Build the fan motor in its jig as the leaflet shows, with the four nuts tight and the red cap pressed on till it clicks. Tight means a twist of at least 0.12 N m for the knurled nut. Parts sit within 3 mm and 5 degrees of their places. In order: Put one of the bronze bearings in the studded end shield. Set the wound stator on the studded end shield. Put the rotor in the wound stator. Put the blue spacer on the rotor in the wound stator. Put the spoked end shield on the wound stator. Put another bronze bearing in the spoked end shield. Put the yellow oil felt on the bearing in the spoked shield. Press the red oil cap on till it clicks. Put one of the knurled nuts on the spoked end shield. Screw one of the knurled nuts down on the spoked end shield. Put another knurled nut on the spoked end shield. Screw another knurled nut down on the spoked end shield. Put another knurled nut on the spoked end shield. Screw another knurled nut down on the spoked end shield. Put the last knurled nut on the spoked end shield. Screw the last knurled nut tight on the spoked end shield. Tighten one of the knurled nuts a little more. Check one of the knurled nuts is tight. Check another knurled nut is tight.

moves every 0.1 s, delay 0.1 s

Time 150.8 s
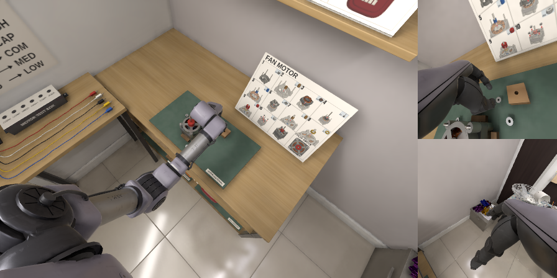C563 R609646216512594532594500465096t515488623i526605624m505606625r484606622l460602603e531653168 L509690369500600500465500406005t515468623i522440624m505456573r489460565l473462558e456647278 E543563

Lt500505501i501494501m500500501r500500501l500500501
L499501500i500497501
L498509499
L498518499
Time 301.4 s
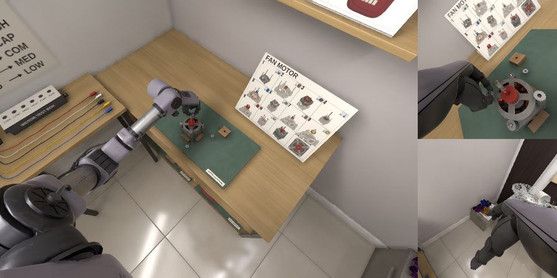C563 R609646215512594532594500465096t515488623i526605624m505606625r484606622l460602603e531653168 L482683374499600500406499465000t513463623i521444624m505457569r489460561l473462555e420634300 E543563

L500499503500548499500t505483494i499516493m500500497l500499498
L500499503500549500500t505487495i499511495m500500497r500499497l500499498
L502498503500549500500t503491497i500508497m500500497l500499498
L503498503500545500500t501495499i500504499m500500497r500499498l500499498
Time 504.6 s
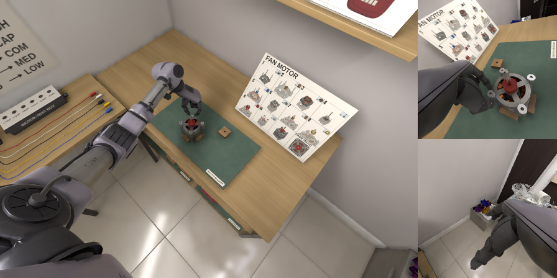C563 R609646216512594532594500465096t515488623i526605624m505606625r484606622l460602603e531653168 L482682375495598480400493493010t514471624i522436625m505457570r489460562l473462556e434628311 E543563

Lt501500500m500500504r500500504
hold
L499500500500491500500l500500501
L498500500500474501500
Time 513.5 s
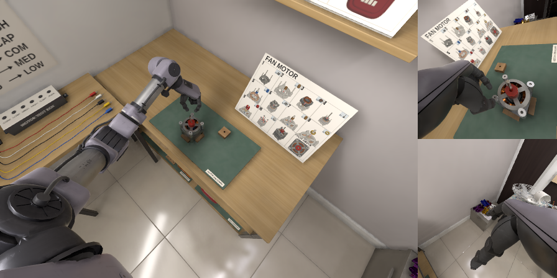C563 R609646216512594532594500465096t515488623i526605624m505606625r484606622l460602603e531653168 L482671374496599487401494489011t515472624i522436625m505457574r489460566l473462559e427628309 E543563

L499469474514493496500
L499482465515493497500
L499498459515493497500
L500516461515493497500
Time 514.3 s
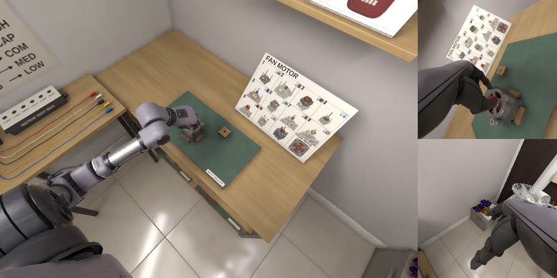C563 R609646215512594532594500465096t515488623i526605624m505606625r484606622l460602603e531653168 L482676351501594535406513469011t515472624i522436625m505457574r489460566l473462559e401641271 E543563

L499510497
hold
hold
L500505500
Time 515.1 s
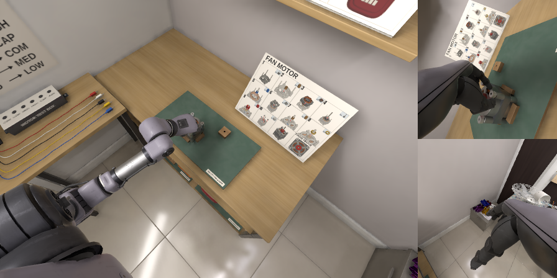C563 R609646216512594532594500465096t515488623i526605624m505606625r484606622l460602603e531653168 L481682350500593538406513468011t515472624i522436625m505457574r489460566l473462559e404644266 E543563

hold
hold
hold
L500500500500498500500
L500500499500497500500t500499500
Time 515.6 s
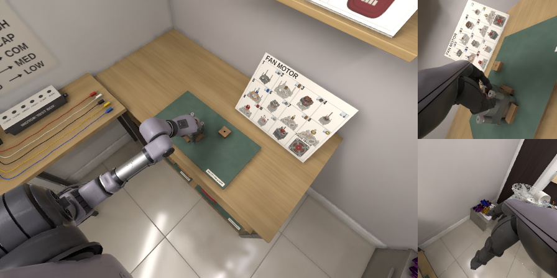C563 R609646216512594532594500465096t515488623i526605624m505606625r484606622l460602603e531653168 L481682350500593538406513468011t515472624i522436625m505457574r489460566l473462559e404644266 E543563

L500500499500498500500t500496500i499504500
hold
L500500500t500496500
Lt500496500i500504500
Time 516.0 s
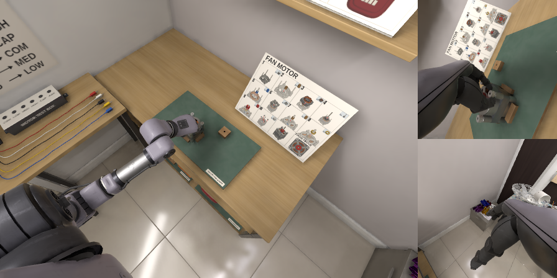C563 R609646216512594532594500465096t515488623i526605624m505606625r484606622l460602603e531653168 L481682350499592538407513466006t515468624i522439625m505457574r489460566l473462559e405644265 E543563

Li500504500
Lt500501500i500501500
Lt501489497i499510496m500500499r500500499l500500499
Lt503477491i498521490m500500497r500500497l500500498
Lt504469486i497529485l500500497
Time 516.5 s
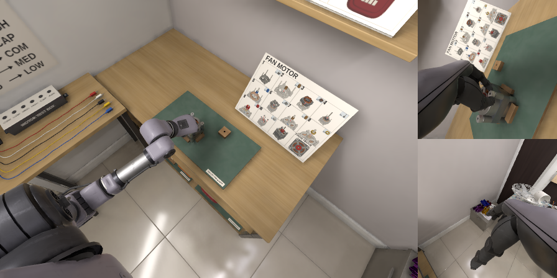C563 R609646216512594532594500465096t515488623i526605624m505606625r484606622l460602603e531653168 L481682350499593538407513466002t514466624i521442625m505457573r489460565l473462558e405645265 E543563

L500500500i498528485m500500497r500500497
Lt506470487i498529485m500500497r500500497l500500498
L500500500500504500500m500500497l500500498
L500500500500508500500m500500497r500500497l500500498
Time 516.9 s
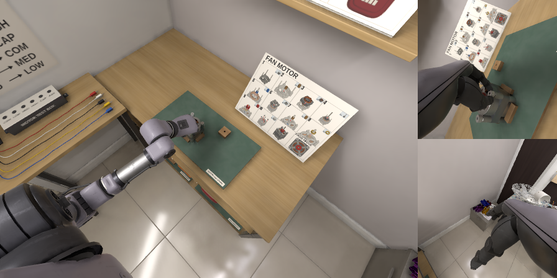C563 R609646216512594532594500465096t515488623i526605624m505606625r484606622l460602603e531653168 L481682350500593538406513468000t512465624i521443625m505457569r489460561l473462555e404644266 E543563

L499500501500509500500
L499500500500509500500i498528485m500500497r500499497l500499498
hold
L500500500t507472487i498527485m500500497r500499498l500499498
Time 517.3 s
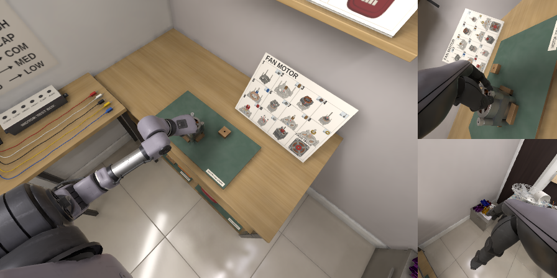C563 R609646216512594532594500465096t515488623i526605624m505606625r484606622l460602603e531653168 L481682350504592538403513478000t513465624i521442625m505457565r488459558l473461553e400641269 E543563

hold
hold
L500500500500505500500t507471487i498528485m500499499r500499499l500499499
L500500500500509500500
L499500501500509500500
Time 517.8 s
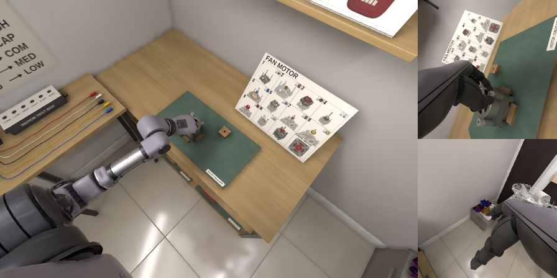C563 R609646216512594532594500465096t515488623i526605624m505606625r484606622l460602603e531653168 L481682350506592538402513483001t514465624i521442625m505456563r488458556l472461551e398639272 E543563

L500500500500508500500
L500500500500506501500
hold
hold
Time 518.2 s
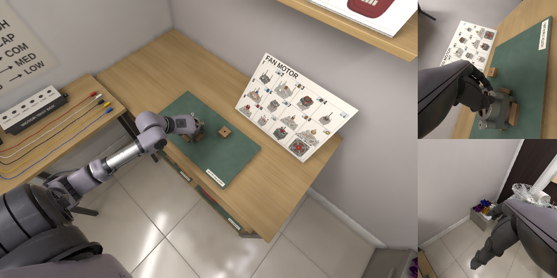C563 R609646216512594532594500465096t515488623i526605624m505606625r484606622l460602603e531653168 L481682350509592537401513492001t514465624i521442625m505456563r488458556l472460551e397637274 E543563

hold
Lt504477491i498522490r500499500
Lt501492497i499508497r500499500
Lt500501500i500499500r500501500
Lr500501500
Lt500501500
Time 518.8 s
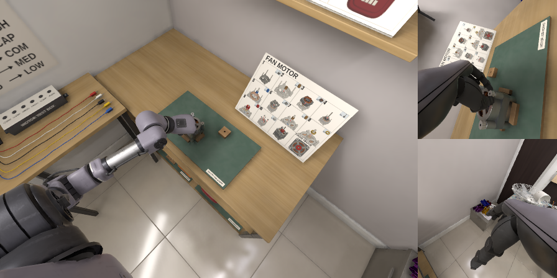C563 R609646216512594532594500465096t515488623i526605624m505606625r484606622l460602603e531653168 L481682350509592537401513492004t514467624i522440625m505456563r488458556l472460551e397637274 E543563

Li500500499
Lt500502500i500498500
Lt500504500i500496500
hold
Li500498500m500501504r500501503l500501503
Lt501501500m500501507r500501505l501502505
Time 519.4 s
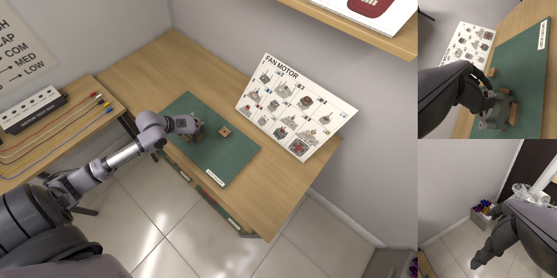C563 R609646216512594532594500465096t515488623i526605624m505606625r484606622l460602603e531653168 L481682350509592537401513492010t514471624i522436625m505456564r488458556l472460552e397637274 E543563

Lm500501507r500501508l501502505
Lm500500506l500501505
Lm500500504r500501505
Lm500500503l500500503
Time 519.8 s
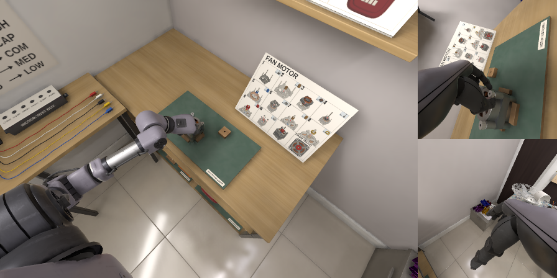C563 R609646216512594532594500465096t515488623i526605624m505606625r484606622l460602603e531653168 L481682350509592537401513492010t515472624i522436625m505457572r489460564l473462558e397637274 E543563

L500500500500498500500
L501500500500486500500
L501500499499476499500t500499500i500501500
L502500498500483499500t500496500i500504500
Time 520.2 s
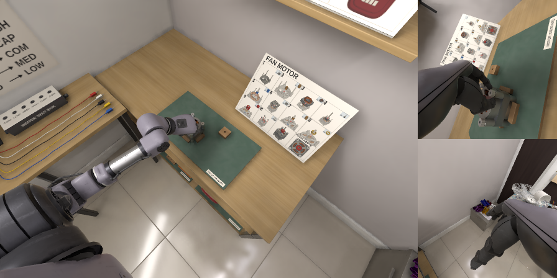C563 R609646216512594532594500465096t515488623i526605624m505606625r484606622l460602603e531653168 L481682350503593537404513474010t515472624i522436625m505457574r489460566l473462560e401642268 E543563

L500500500501493500500
Lt500496500i500504500
Lt500497500i500504500
Lt500497500i500499500
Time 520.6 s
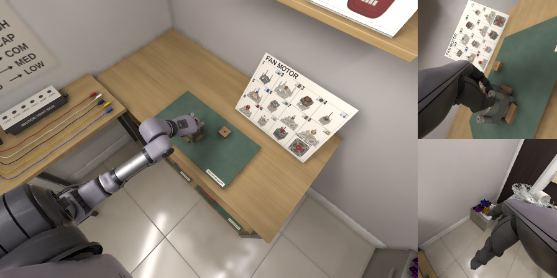C563 R609646216512594532594500465096t515488623i526605624m505606625r484606622l460602603e531653168 L481682350501592538406513469004t515468624i522440626m505457574r489460566l473462560e404644266 E543563

Lt501496499i500505498
L500500500t502484494i499517493m500500498r500499498l500500498
Lt504473489i498527487m500500497r500500497
Lt504471487i498529485m500500497r500500497l500500497
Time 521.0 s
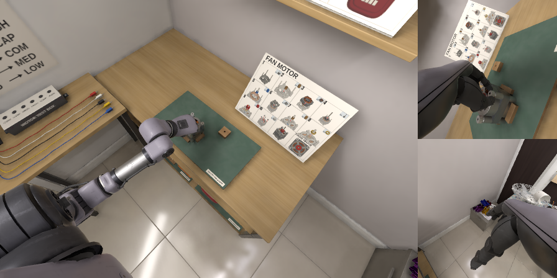C563 R609646216512594532594500465096t515488623i526605624m505606625r484606622l460602603e531653168 L481682350500592538406513469001t514465623i521442625m505457572r489460564l473462558e404644266 E543563

Lt505471487m500500497r500500497
Li498528485m500500497r500500497l500500498
L500500501500503500500t507471487m500500497r500500497l500500498
L500500501500507500500m500500497r500500497l500500498
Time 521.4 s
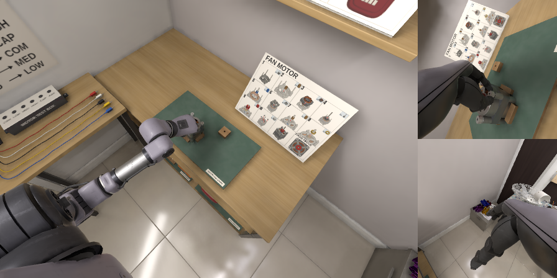C563 R609646215512594532594500465096t515488623i526605624m505606625r484606622l460602603e531653168 L481682350501592538406514470000t512465623i521443625m505457568r489460560l473462556e403643266 E543563

L499499501500509501500
L499499500500508501500m500500497r500499497l500499498
hold
hold
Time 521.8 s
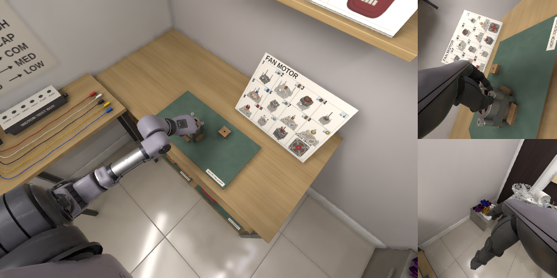C563 R609646216512594532594500465096t515488623i526605624m505606625r484606622l460602603e531653168 L481682350504592538403513480000t514465623i521442625m505457565r488459557l473462553e400641270 E543563

L500500500499501500500t507471487m500499498r500499499l500499498
hold
hold
L500500500500503500500
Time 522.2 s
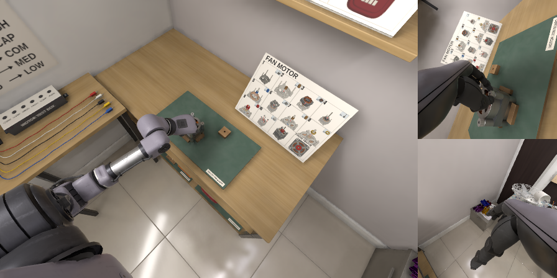C563 R609646216512594532594500465096t515488623i526605624m505606625r484606622l460602603e531653168 L481682350505593537403513480001t514465624i521442625m505456563r488458556l472461551e400641270 E543563

L500500500500507500500
L499500500500509500500
L499500500500508500500
hold
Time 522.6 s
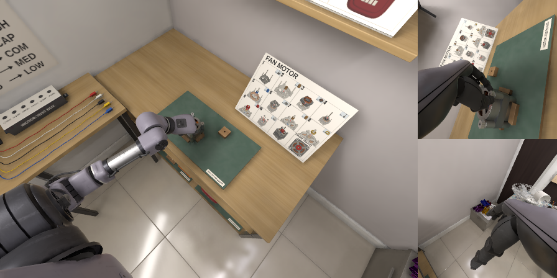C563 R609646216512594532594500465096t515488623i526605624m505606625r484606622l460602603e531653168 L481682350509593537401513491001t515465624i521442625m505456563r488458556l472461551e397638274 E543563

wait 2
Lt502485495i499515494
Lt501500500i500501500
Lt500501500i500499500
hold
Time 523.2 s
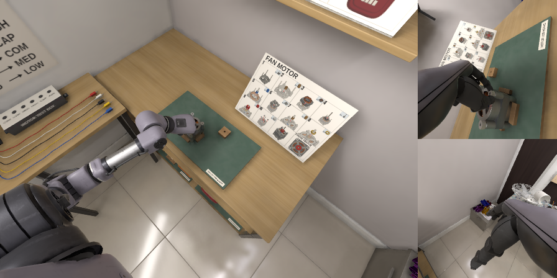C563 R609646216512594532594500465096t515488623i526605624m505606625r484606622l460602603e531653168 L481682350509593537401513492003t516466624i522440626m505456563r488458556l472461551e396637274 E543563

Lt500500499i500500499
Lt500501500
Lt500504500i500497500
hold
hold
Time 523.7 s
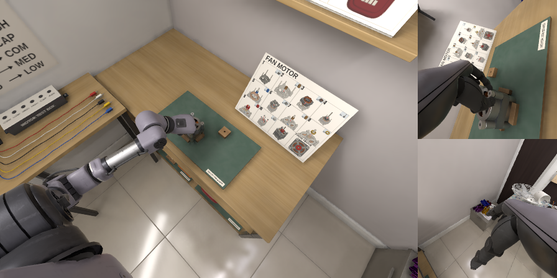C563 R609646216512594532594500465096t515488623i526605624m505606625r484606622l460602603e531653168 L481682350509593536401513492008t515469624i522438625m505456563r488458556l472461551e396637275 E543563

Lm500501505r500501504l500501504
Lm500500506r500501505
Li500499500m500499507r500501505l500501505
Lt500500501m500500506r500501506l500501505
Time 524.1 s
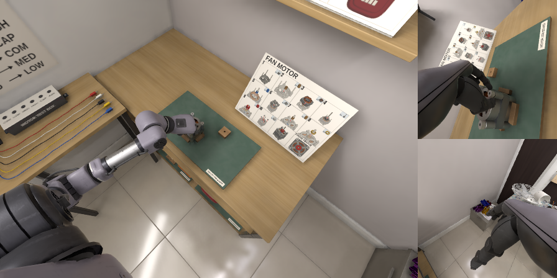C563 R609646216512594532594500465096t515488623i526605624m505606625r484606622l460602603e531653168 L481682350509593536401513492010t515471624i522436625m505456569r489459561l473462555e396637275 E543563

L500495500m500501505r500501505
L501486500
L501483501500496500500m500500502
L503487502500488500500
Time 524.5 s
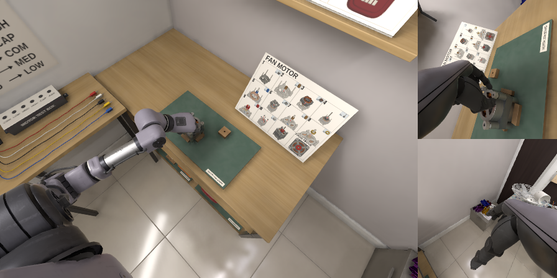C563 R609646216512594532594500465096t515488623i526605624m505606625r484606622l460602603e531653168 L481678350509593537401513491010t515471625i522436625m505457574r489460565l473463559e395636276 E543563

L504492502500483500500
L506493502500482500500
L505493503500481500500
L505494504501481500500
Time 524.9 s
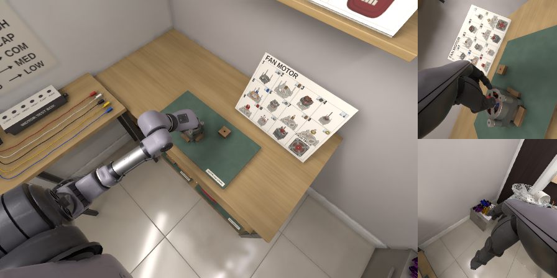C563 R609646216512594532594500465096t515488623i526605624m505606625r484606622l460602603e531653168 L483674352498593537408513464010t515471625i522436625m505457574r489460566l473463559e405644269 E543563

L505496504501482500500
L506497504500482501500
L507498505500482501500
L507498505500481500500
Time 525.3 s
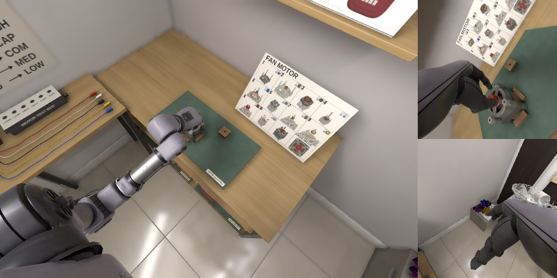C563 R609646216512594532594500465096t515488623i526605624m505606625r484606622l460602603e531653168 L484672353490593536419513443010t515471625i522436625m505457574r489460566l473463559e417649264 E543563

L507499505500481501500
L507500506501481501500
L508501506501482500500
L507501506500482501500
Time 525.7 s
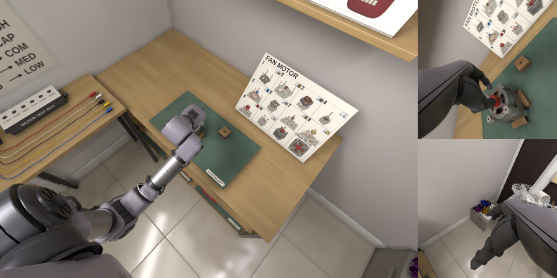C563 R609646216512594532594500465096t515488623i526605624m505606625r484606622l460602603e531653168 L487672356479593531441513420010t515471625i522436625m505457574r489460566l473463559e437653259 E543563

L507500506500481501500
L508500507500481500500
L507501506500482500500
L505502505500482501500
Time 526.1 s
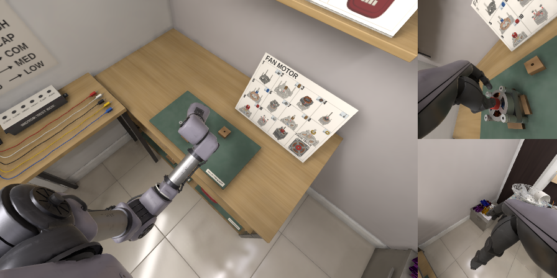C563 R609646216512594532594500465096t515488623i526605624m505606625r484606622l460602603e531653168 L490672358471593523466513407010t515471625i522436625m505457574r489460566l473463559e451652261 E543563

L505503505500482501500
L505504505501482500500
L505505504501482500500
L504506504500482501500
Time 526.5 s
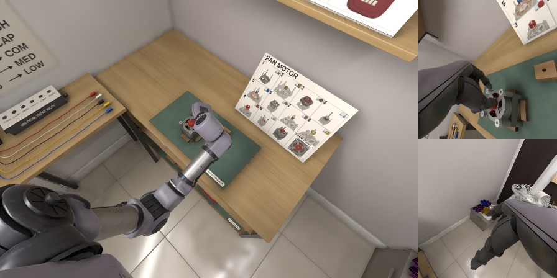C563 R609646216512594532594500465096t515488623i526605624m505606625r484606622l460602603e531653168 L492674360466593515493513401010t515471625i522436625m505457574r489460566l473463559e460650264 E543563

L504506504499482500500
L503507504500482500500
L503507503500482500500
L503507503500482500500
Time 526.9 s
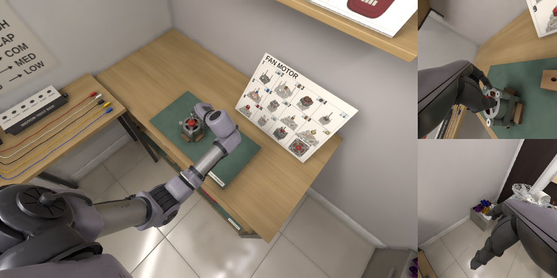C563 R609646216512594532594500465096t515488623i526605624m505606625r484606622l460602603e531653168 L493677361463593505520513403010t515471625i522436625m505457574r489460566l473463559e468646270 E543563

L503505503500486500500
L501502502
hold
hold
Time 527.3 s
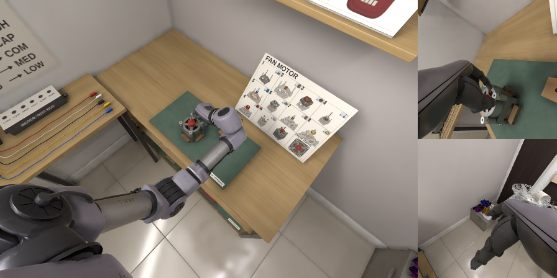C563 R609646216512594532594500465096t515488623i526605624m505606625r484606622l460602603e531653168 L494678362463593500532513406010t515471625i522436625m505457574r489460566l473463559e471644274 E543563

hold
L500505499
L500509498
L500509499
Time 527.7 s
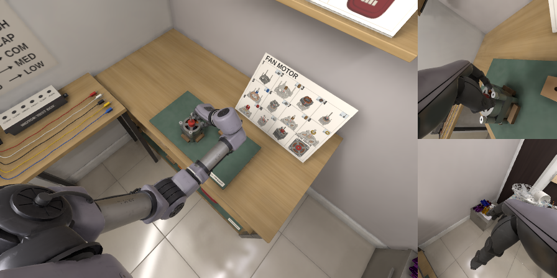C563 R609646216512594532594500465096t515488623i526605624m505606625r484606622l460602603e531653168 L494680361462593500532513406010t515471625i522436625m505457574r489460566l473463559e470644273 E543563

L500506500
L500503500
L500501500
hold
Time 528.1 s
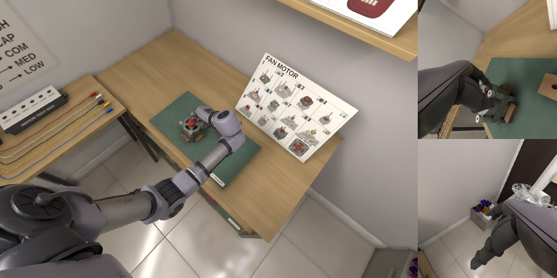C563 R609646216512594532594500465096t515488623i526605624m505606625r484606622l460602603e531653168 L494682361462593500532513406010t515471625i522436625m505457574r489460566l473463559e470645273 E543563

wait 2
Lt500497500i500501500
Lt500494500i500504500
hold
Lt500494500i500505500
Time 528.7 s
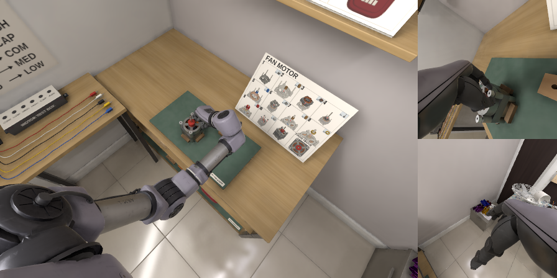C563 R609646216512594532594500465096t515488623i526605624m505606625r484606622l460602603e531653168 L494682361462593500532513406004t515467625i522438626m505457574r489460566l473463559e470644273 E543563

Lt500499499i500505500
Lt501493498i500506498
Lt502481493i499517493m500500497r500499498l500499498
L499500500t504470487i498526486r500500497l500500497
Lt505468485i498528485m500500497r500500497
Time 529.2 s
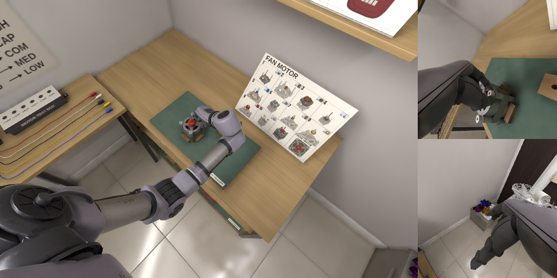C563 R609646216512594532594500465096t515488623i526605624m505606625r484606622l460602603e531653168 L494682361463593500532513406001t514465624i522441625m505457573r489460564l473462558e470645273 E543563

Li498529484m500500497r500500497l500500498
Lm500500497r500500497l500500498
Lm500500497r500500497l500500498
Lm500500497r500499497l500500498
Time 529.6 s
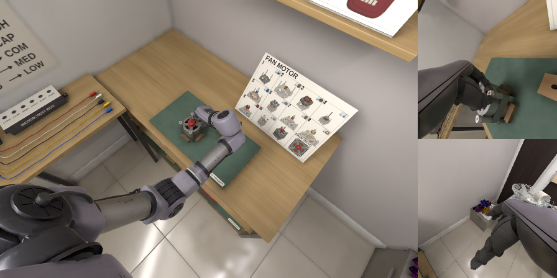C563 R609646216512594532594500465096t515488623i526605624m505606625r484606622l460602603e531653168 L494682361463593500532513406000t513464624i521442625m505456569r489460561l473462555e470645273 E543563

hold
L499499500500503500500i498528485m500500497r500499498l500499498
L499499500500506500500
L499499500500508500500t507470486m500500497r500499498l500499498
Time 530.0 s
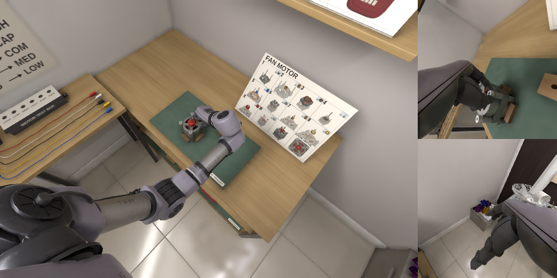C563 R609646216512594532594500465096t515488623i526605624m505606625r484606622l460602603e531653168 L494682361463593501529513405000t513464624i521441625m505456566r488459558l473462553e469645272 E543563

L499499500500508501500
L499499500500505501500
Lt507471487i498527486m500498499r500499499l500499499
hold
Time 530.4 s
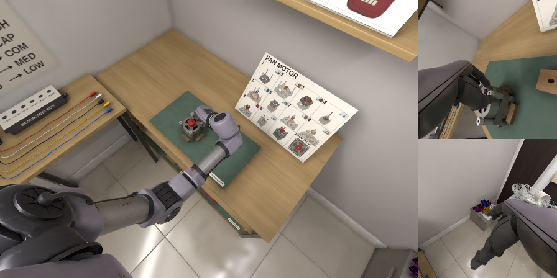C563 R609646216512594532594500465096t515488623i526605624m505606625r484606622l460602603e531653168 L494682361462592504521513403000t513464624i521441625m505456563r488457556l472461551e468646271 E543563

hold
L500499500500504500500
L500499500500507500500
L499499500500508500500
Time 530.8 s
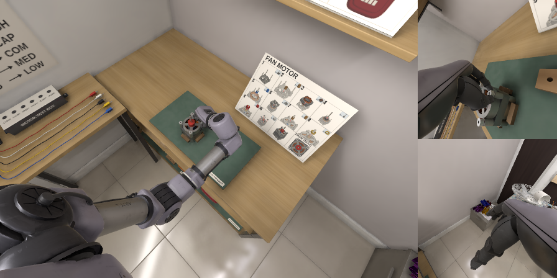C563 R609646216512594532594500465096t515488623i526605624m505606625r484606622l460602603e531653168 L494682361462592506516513402001t514464624i521441625m505455563r488457555l472460551e466647270 E543563

L500499500500508500500
hold
hold
hold
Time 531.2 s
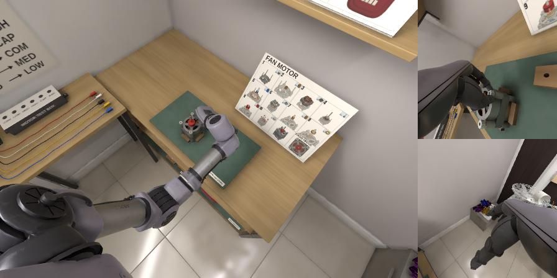C563 R609646216512594532594500465096t515488623i526605624m505606625r484606622l460602603e531653168 L494682361463592509509513401001t514464624i521441625m505455563r488457555l472460551e465648268 E543563

hold
hold
L500499501
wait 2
Lt504485495i499514494
Lt500501500i500501500
Li500499500
hold
Lt500499500i500499500
Lt500500499i500499500
Lt500503499i500496499
Lt500503499i500496500
